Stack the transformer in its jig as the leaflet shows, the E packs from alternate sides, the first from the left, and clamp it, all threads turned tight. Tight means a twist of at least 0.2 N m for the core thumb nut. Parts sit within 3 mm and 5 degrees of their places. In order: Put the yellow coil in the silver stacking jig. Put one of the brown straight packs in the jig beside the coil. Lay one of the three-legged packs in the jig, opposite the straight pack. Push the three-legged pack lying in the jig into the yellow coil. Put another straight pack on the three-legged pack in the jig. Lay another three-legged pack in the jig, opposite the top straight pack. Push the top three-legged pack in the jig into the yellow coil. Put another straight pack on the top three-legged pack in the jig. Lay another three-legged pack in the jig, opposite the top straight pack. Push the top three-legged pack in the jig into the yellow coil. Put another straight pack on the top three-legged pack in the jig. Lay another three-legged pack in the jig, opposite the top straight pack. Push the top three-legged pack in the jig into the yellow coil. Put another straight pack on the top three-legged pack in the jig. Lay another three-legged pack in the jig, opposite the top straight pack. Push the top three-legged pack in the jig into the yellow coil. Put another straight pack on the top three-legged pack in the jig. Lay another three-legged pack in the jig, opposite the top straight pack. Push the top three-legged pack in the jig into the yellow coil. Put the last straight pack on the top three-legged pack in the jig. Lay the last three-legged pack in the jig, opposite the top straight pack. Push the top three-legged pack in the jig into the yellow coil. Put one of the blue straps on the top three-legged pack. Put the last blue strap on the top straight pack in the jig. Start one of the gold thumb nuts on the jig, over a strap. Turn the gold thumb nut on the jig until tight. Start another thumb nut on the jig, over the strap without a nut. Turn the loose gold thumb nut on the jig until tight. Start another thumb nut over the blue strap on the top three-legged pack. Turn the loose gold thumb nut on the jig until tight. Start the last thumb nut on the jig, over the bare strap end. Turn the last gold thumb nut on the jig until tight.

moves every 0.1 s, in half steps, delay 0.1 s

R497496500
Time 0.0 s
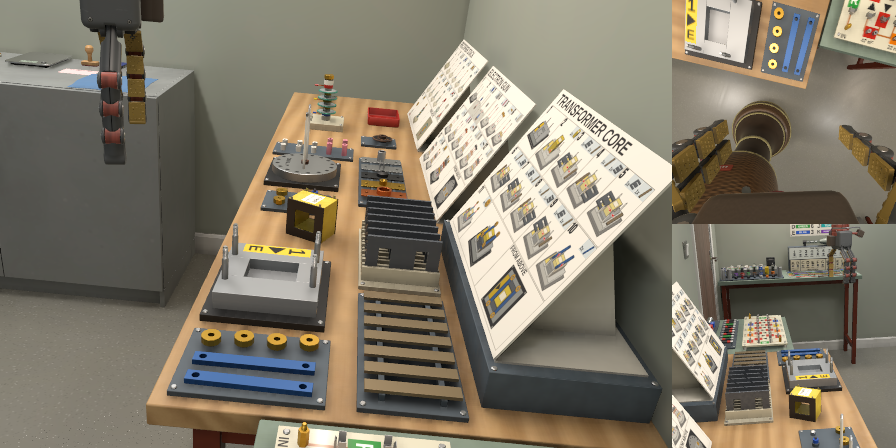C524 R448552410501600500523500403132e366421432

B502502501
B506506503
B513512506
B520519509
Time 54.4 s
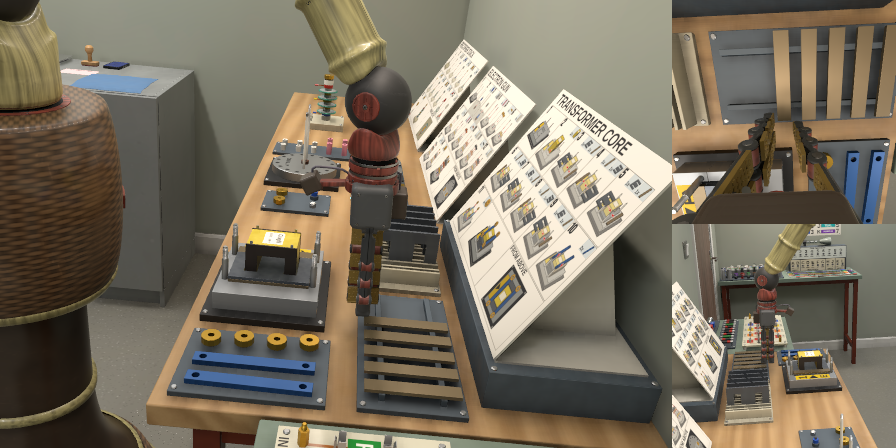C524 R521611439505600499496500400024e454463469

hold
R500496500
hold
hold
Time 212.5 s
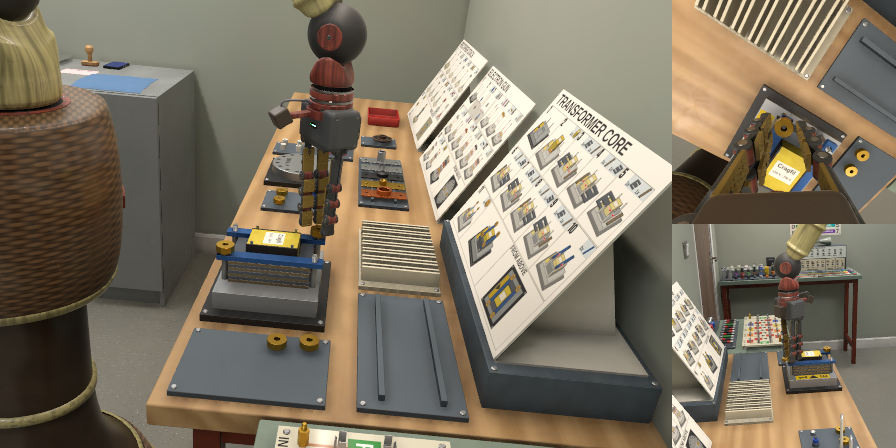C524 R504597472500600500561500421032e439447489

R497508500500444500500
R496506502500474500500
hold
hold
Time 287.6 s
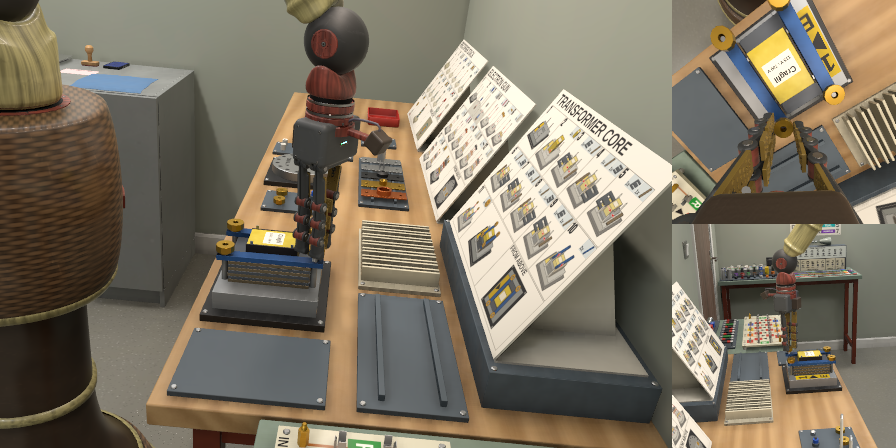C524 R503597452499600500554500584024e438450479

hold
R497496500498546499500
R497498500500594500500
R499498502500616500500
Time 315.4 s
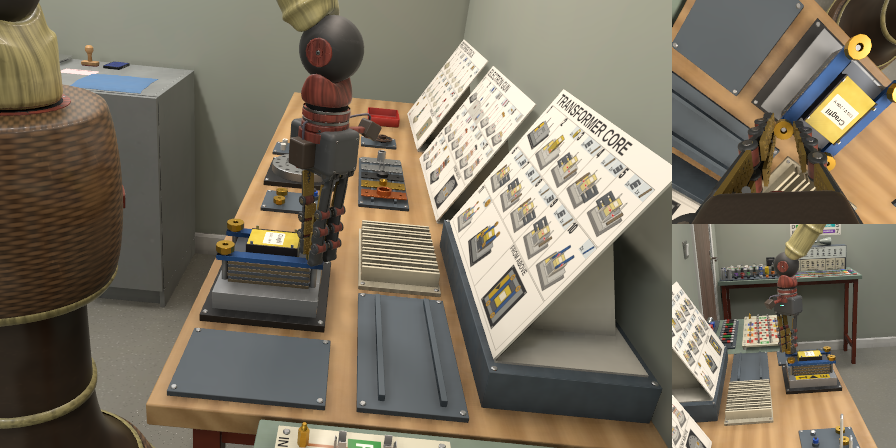C524 R502599451500600500437500578024e438451479

R496496499500572500500
R493496499498530499500
R493496499
hold
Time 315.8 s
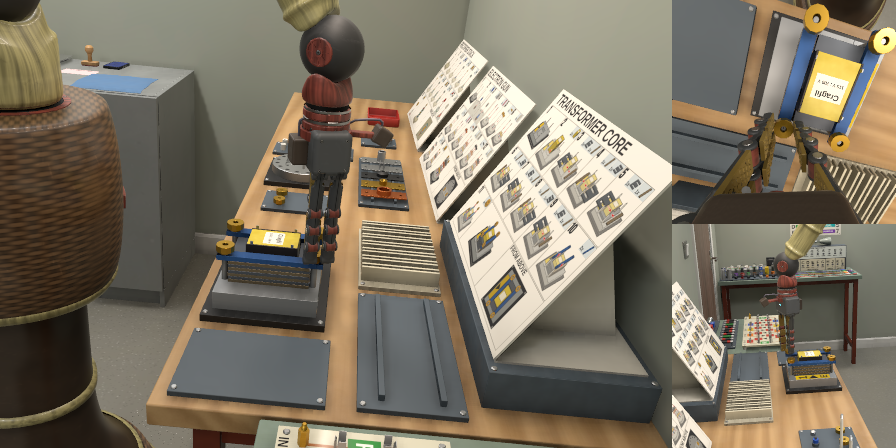C524 R503599452501600500473500596024e438451479

R493496499499502502510
R493496499499502502508
hold
hold
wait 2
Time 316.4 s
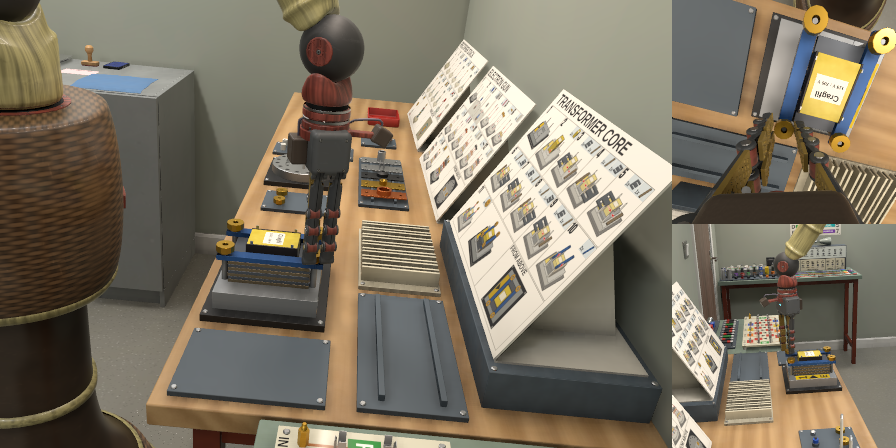C524 R502599451500600500474500597030e438451479

R499496502500496500500
R499488502500476500500
R499480502500454500500
R498482499500428500500
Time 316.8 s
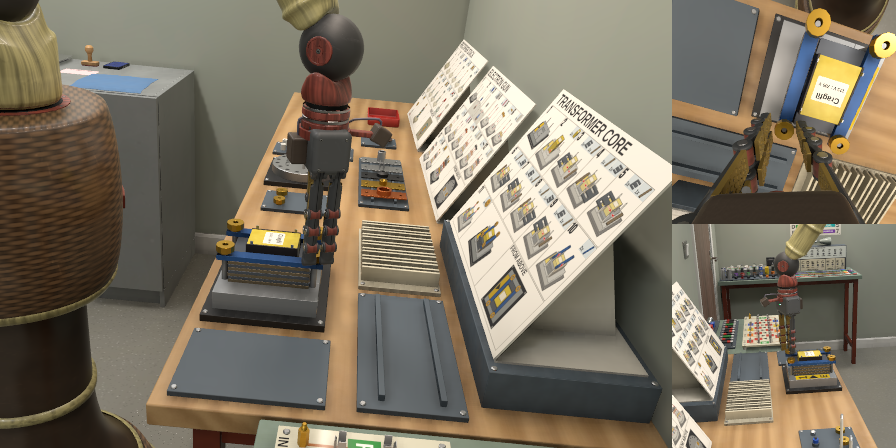C524 R502598451500600500468500595032e438451479

R498492499502410501500
R500496497502404501500
R501498498501402498500
R500498500501402498500
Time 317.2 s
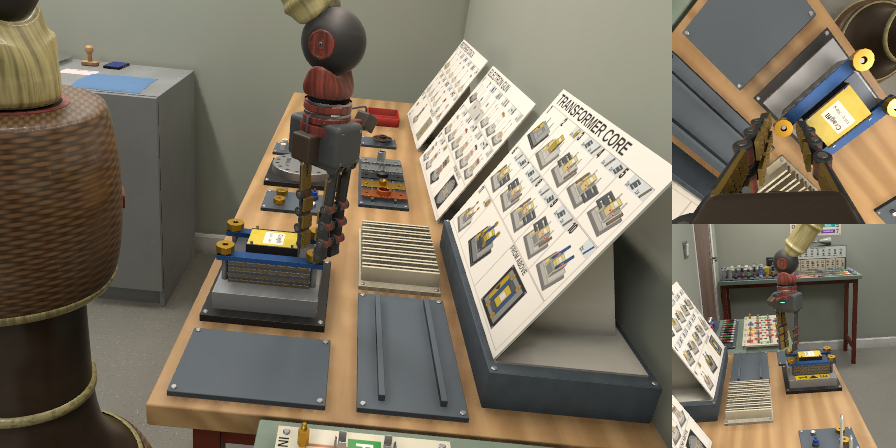C524 R503597451500600500421500561032e437450479

R499500502500406500500
R499504502500426500500
R499510502500450500500
R497508500500474500500
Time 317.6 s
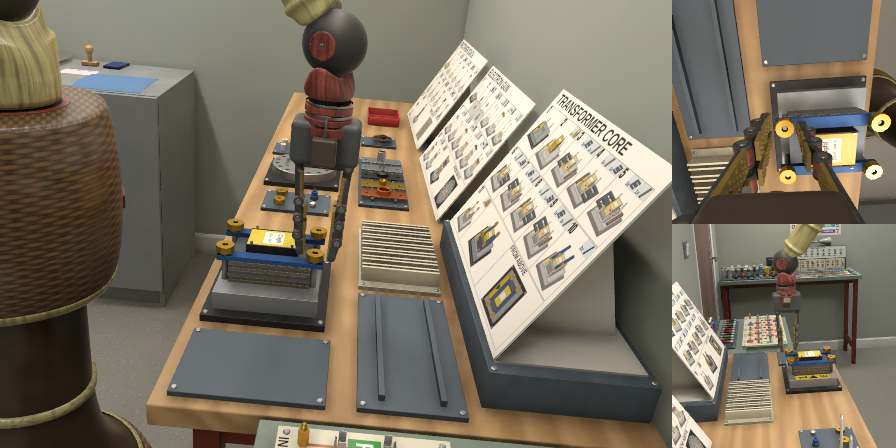C524 R503597451500600500400500501032e438451479

hold
hold
hold
hold
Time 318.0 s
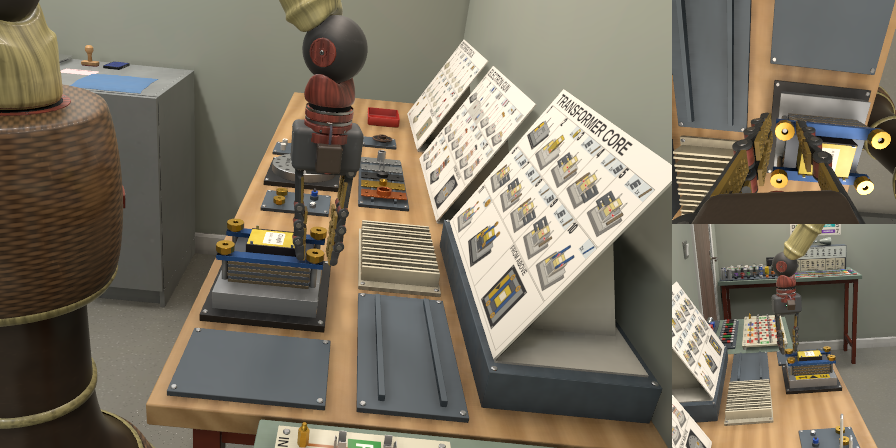C524 R503599451500600500401500489032e438451479

R499496502500500500483
hold
hold
hold
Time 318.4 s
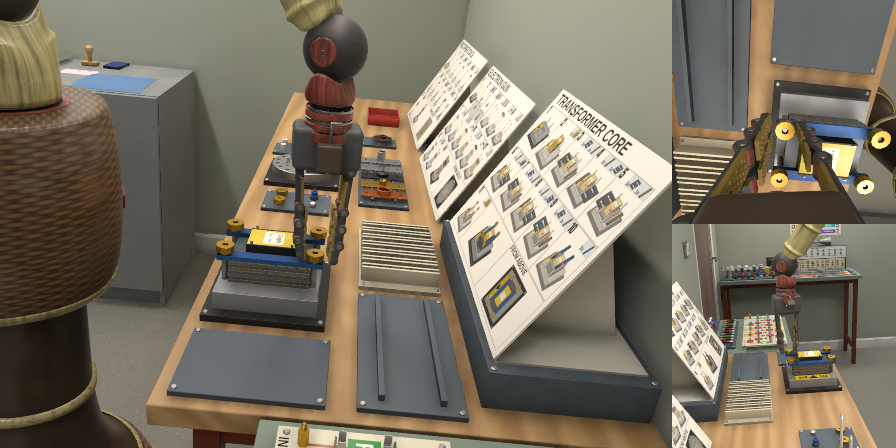C524 R503599451500600500401500489032e439451479

hold
hold
hold
hold
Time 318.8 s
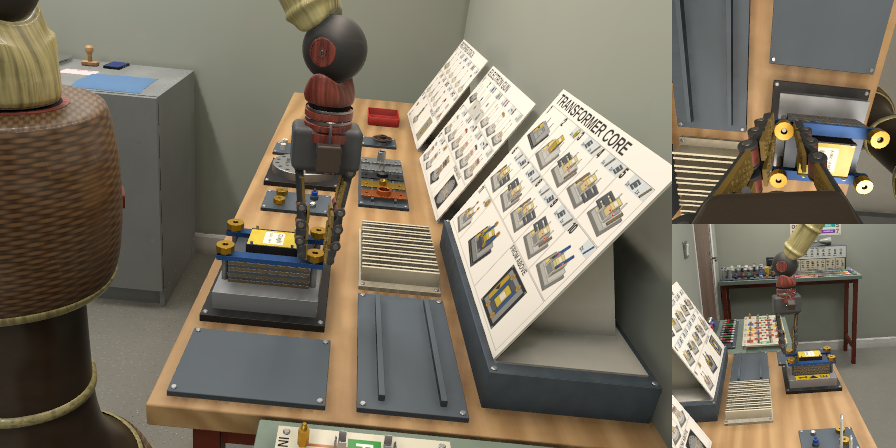C524 R503599451500600500401500490024e439451479

R499496502500508500500
R497496500498548499500
R497496500498584499500
R497496500500570497500
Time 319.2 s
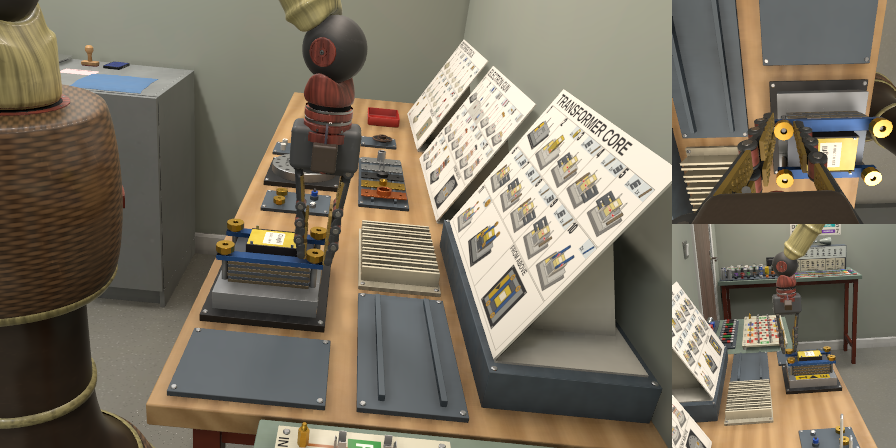C524 R503599451500600500401500510025e439451479

hold
R500496497
hold
R500496497499510502500
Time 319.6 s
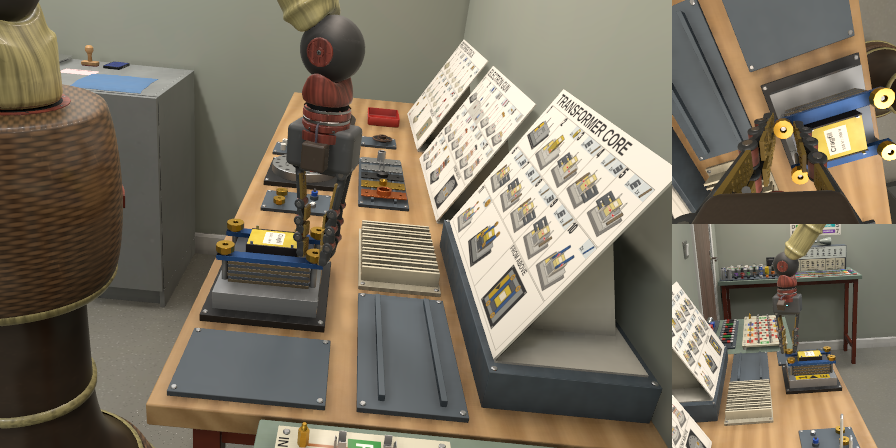C524 R503599451500600500405500531024e438451479

R497496497497550500500
R497496497498586499500
R497496497498570499500
R495496496500532500500
